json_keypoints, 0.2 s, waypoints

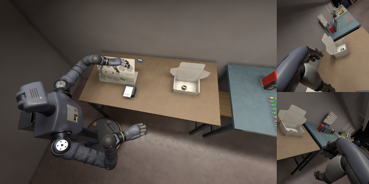R 576 -256 1212, 40 7 -92, 90 15 40, 47, tips 15 16 124, 21 78 125, 4 78 125, -13 78 122, -27 80 109. L 577 246 1214, 40 -7 -91, -90 17 -40, 90, tips 15 6 125, 21 -99 126, 4 -99 125, -12 -100 122, -28 -99 105. Base. Camera 607 -417 2022, 3 46 -89, 96 -27 -10
{"right": {"points": [528.3, -264.5, 1322.0, 545.5, -261.3, 1198.7, 605.9, -251.5, 1225.5], "thumb": [14.9, 16.1, 124.2], "index": [21.0, 77.7, 125.0], "middle": [3.6, 78.2, 125.1], "ring": [-12.6, 78.2, 121.5], "little": [-27.4, 80.0, 109.4]}, "left": {"points": [529.0, 254.4, 1324.0, 527.2, 254.8, 1192.1, 626.0, 236.5, 1236.4], "thumb": [15.0, 5.5, 124.7], "index": [21.0, -99.4, 125.6], "middle": [4.0, -99.2, 125.5], "ring": [-12.3, -99.5, 121.7], "little": [-27.7, -99.3, 105.0]}, "base": [0.0, 0.0, 0.000]}

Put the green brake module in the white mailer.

{"right": {"points": [527.0, -265.4, 1324.2, 543.4, -261.6, 1200.9, 603.6, -251.3, 1227.1], "thumb": [14.9, 15.9, 124.2], "index": [21.0, 77.8, 124.9], "ring": [-12.5, 78.2, 121.5], "little": [-27.5, 80.2, 109.4]}, "left": {"points": [526.6, 253.5, 1324.6, 525.1, 253.9, 1192.6, 624.1, 235.7, 1237.4], "thumb": [15.1, 6.1, 124.5], "middle": [4.0, -99.3, 125.5], "ring": [-12.2, -99.7, 121.7], "little": [-28.0, -99.4, 105.2]}, "base": [12.6, 0.2, 0.024]}
